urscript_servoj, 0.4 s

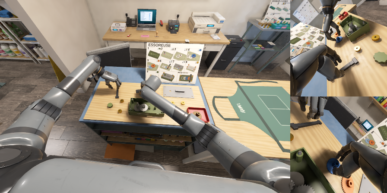R joints 36 12 -51 82 13 -64 39, 605 60 48, 0 0 -100, 93 38 0, 31, tips 17 23 123, 26 71 125, 6 70 125, -13 40 67. L joints 37 46 -27 71 90 -78 -69, 613 286 71, 0 0 -100, -18 98 0, 25, tips 17 -26 124, 25 -68 124, 6 -67 125, -13 -40 67. Torso joints 747. Base. Head 6 53. Camera 124 8 643, 60 6 -80, 10 -99 0
servoj([0.6345, 0.2047, -0.8843, 1.4241, 0.2333, -1.1177, 0.6796]) # right
rq_move(172) # right
set_thumb([0.017, 0.023, 0.123]) # right
set_index([0.026, 0.071, 0.125]) # right
set_middle([0.006, 0.070, 0.125]) # right
set_ring([-0.013, 0.040, 0.067]) # right
servoj([0.6445, 0.8076, -0.4645, 1.2441, 1.5630, -1.3635, -1.1988]) # left
rq_move(188) # left
set_thumb([0.017, -0.026, 0.124]) # left
set_index([0.025, -0.068, 0.124]) # left
set_middle([0.006, -0.067, 0.125]) # left
set_ring([-0.013, -0.040, 0.067]) # left
set_torso([0.747])
set_base([0.000, 0.000, 0.0000])
set_head([0.1048, 0.9266])

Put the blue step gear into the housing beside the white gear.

servoj([0.6277, 0.1986, -0.8919, 1.4016, 0.2220, -1.0936, 0.6848]) # right
servoj([0.6447, 0.8074, -0.4644, 1.2432, 1.5632, -1.3637, -1.1993]) # left
set_index([0.026, -0.068, 0.124]) # left
set_ring([-0.013, -0.040, 0.066]) # left
set_base([0.000, 0.000, -0.0001])
